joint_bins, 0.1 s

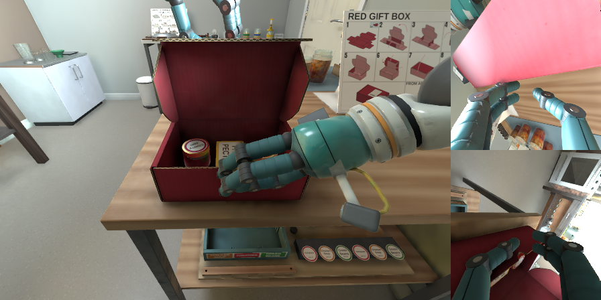R joints 58 64 -78 122 74 -18 -41, 362 -33 75, 17 80 -58, -37 59 72, 20, tips 0 -19 146, 12 18 146, -12 18 146. L joints 85 33 -57 68 -80 77 111, 548 -22 214, -2 -51 -86, 47 75 -46, 20, tips 0 20 146, 12 -18 146, -12 -18 147. Torso joints 487. Base. Head -4 37. Camera 195 -6 258, 80 -6 -60, -7 -100 0

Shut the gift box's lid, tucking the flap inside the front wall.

128 128 128 128 128 128 128 41 128 128 128 128 128 128 128 128 128 126 132 128 139 127 126 134 41 128 128 128 128 128 128 128 128 128 128 128 128 128 128 128
